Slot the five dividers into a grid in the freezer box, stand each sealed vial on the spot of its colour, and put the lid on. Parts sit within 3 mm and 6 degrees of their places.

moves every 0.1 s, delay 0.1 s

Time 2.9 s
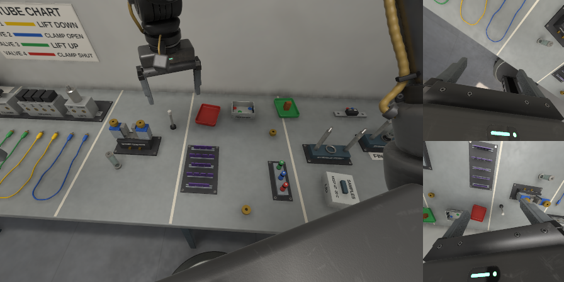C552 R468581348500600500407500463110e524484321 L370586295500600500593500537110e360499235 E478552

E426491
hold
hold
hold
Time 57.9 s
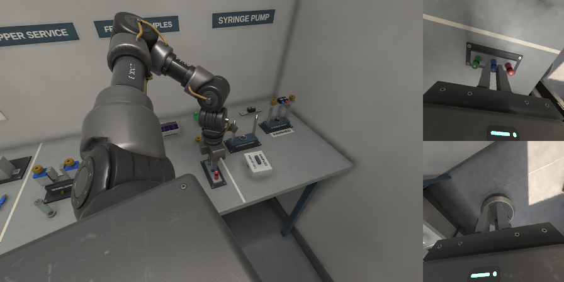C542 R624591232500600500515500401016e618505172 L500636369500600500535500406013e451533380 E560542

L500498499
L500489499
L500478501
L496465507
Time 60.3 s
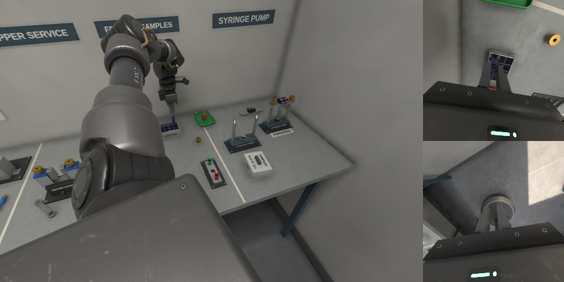C542 R624592232500600500515500401016e618505172 L453627440500600500535500406013e448534379 E560542

hold
hold
hold
L500503500
L501507501
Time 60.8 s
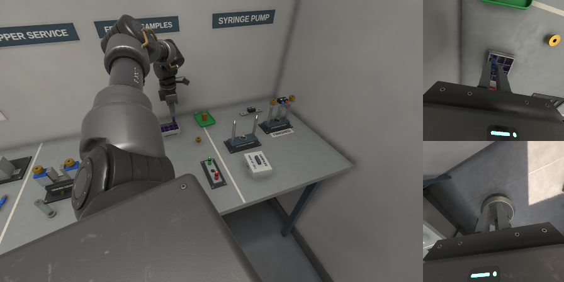C542 R624592232500600500515500401016e618505172 L453628440500600500535500406013e448534379 E560542

L501512501
L500515500
L500516500
L500514500
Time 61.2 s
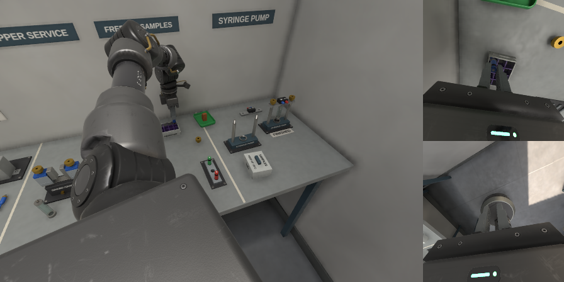C542 R624592232500600500515500401016e618505172 L453633440500600500535500406013e449537380 E560542

L500511500
L500507500
L500503500
hold
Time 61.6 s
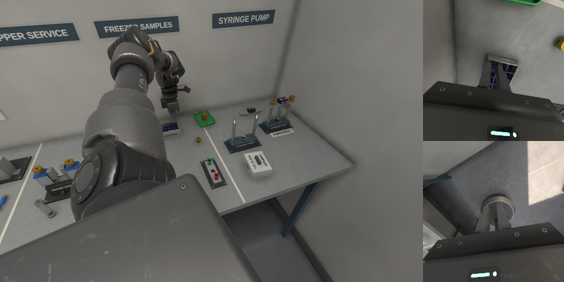C542 R624592232500600500515500401016e618505172 L453637441500600500535500406013e450540381 E560542

hold
L500500500500500500511
hold
hold
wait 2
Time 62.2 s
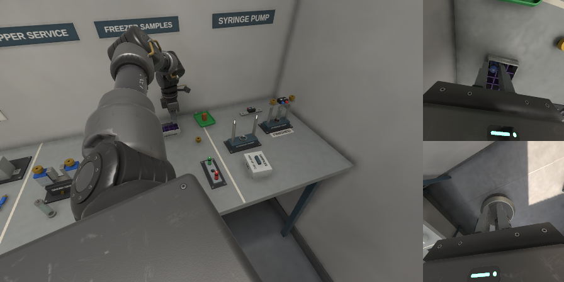C542 R624592232500600500515500401016e618505172 L453637441500600500535500406024e450540381 E560542

hold
L500494499
L500484499
L504476493
L512471481
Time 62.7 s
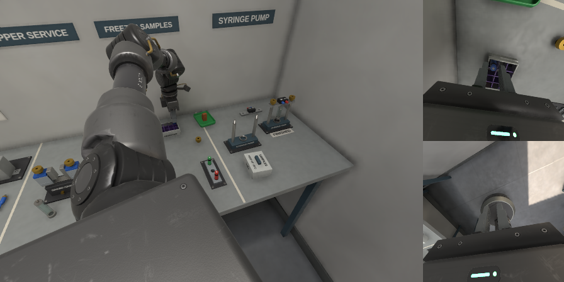C542 R624592232500600500515500401016e618505172 L453634440500600500535500406024e449538380 E560542

L519472469
L525481459
L528490452
L530497451
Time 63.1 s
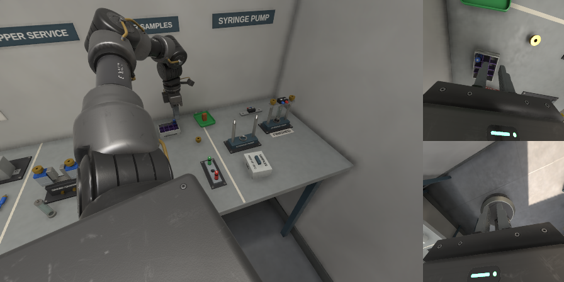C542 R624592232500600500515500401016e618505172 L461624429500600501535501406024e438530376 E560542

L531500451
L530501450
L530500449e496497497
L530500450
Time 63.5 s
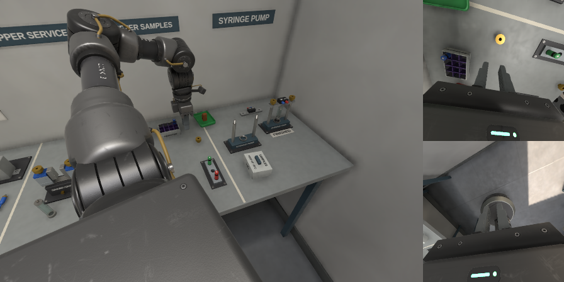C542 R624592232500600500515500401016e618505172 L473623409500600501535501406024e431530372 E560542

L531500450
L531501450e511499505
L530501450e517493506
L531501449e527489508
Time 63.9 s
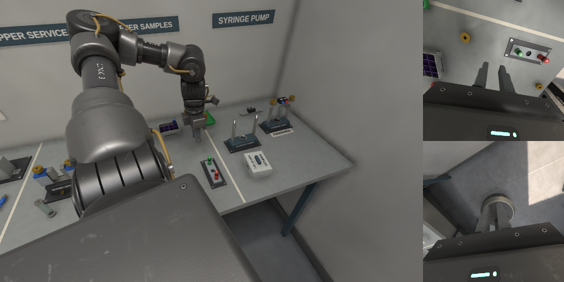C542 R624591232500600500515500401016e618505172 L486623389500600501535501406024e432529373 E560542

L531504450e536486509
L531510451
L527518456
L519527469
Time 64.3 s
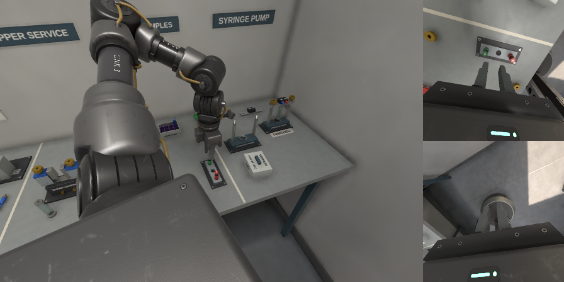C542 R624592232500600500515500401016e618505172 L498624369499600501535501406024e447523376 E560542

L510530483
L503525493
L500515498
L500506499
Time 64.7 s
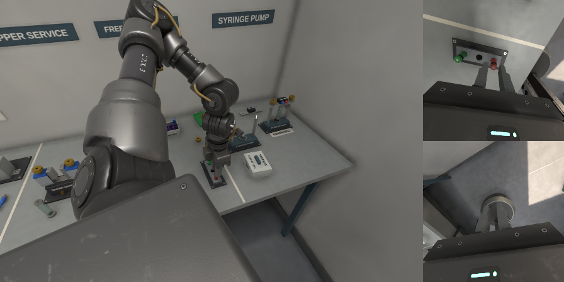C542 R624592232500600500515500401016e618505172 L503635360499600500535501406024e461525379 E560542

hold
hold
hold
hold
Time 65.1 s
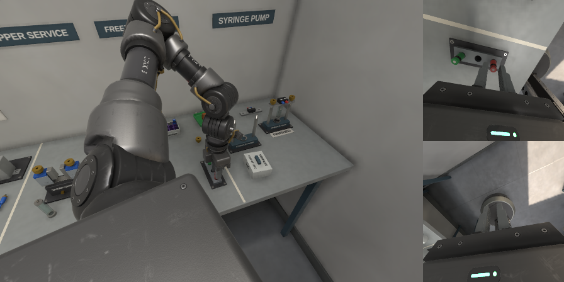C542 R624592232500600500515500401016e618505172 L503637360500600500535500406024e462526380 E560542

L500500500500500500486
hold
hold
hold
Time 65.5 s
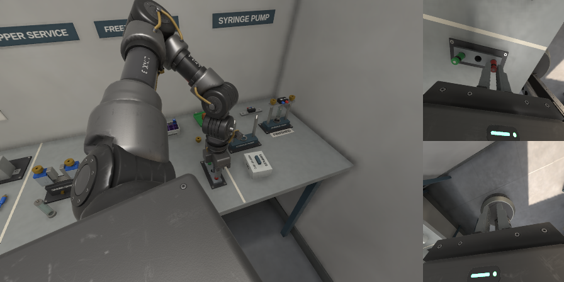C542 R624592232500600500515500401016e618505172 L503637360500600500535500406013e462526380 E560542

L500496500
L500487500500500500497
L498474502500500500497
L492462508500500500497
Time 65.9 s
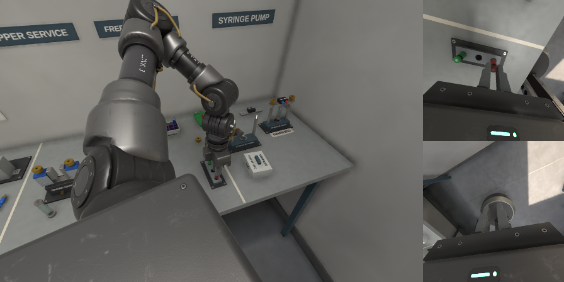C542 R624592232500600500515500401016e618505172 L503633360500600500535500406013e461525379 E560542

L484458517500500500506
L474468528
L467480537e450508487
L463492543e459505486
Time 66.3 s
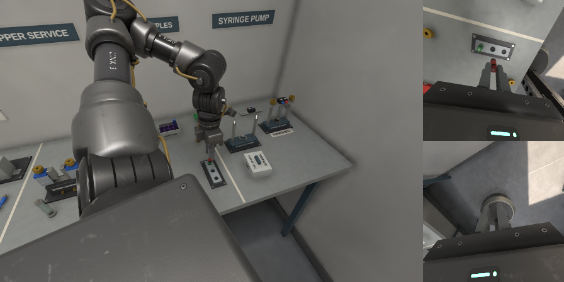C542 R624592232500600500515500401016e618505172 L496618369501600500535499406013e443522375 E560542

L461497545e467500485
L461499544e475496486
L461499544e483492488
L460500546
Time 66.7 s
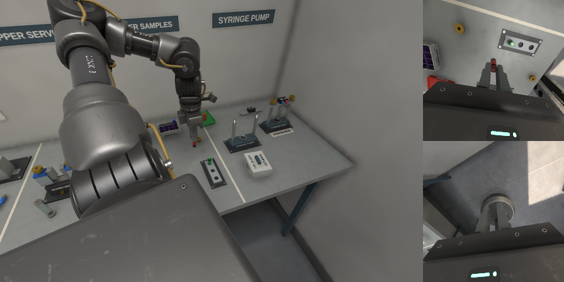C542 R624591232500600500515500401016e618505172 L480616387501600499535499406013e428522369 E560542

L459501546
L460501545
L461500545
L460499545
